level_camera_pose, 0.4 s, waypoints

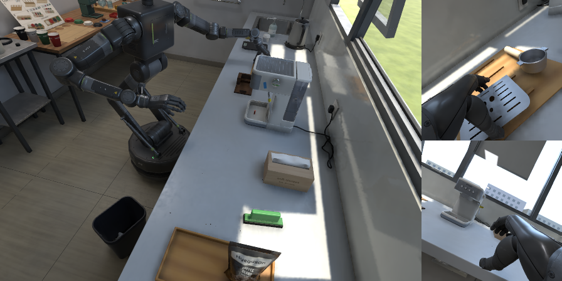R -113 664 913, 73 68 8, 69 -71 -17, 70, tips 15 4 125, 21 90 125, 4 89 125, -12 89 121, -27 90 109. L 433 751 1664, -4 98 -20, -89 6 45, 96, tips 9 12 121, 22 -117 119, 4 -102 127, -13 -99 123, -31 -111 98. Base. Camera 1583, 5 68 73, 100 -7 0
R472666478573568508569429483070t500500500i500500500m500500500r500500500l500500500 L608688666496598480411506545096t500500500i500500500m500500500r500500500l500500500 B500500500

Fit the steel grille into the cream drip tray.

R472666478573568509568429483070r500501500l500502500 L608675665497598480411506545091t497491501i500496497m501510501r501510501
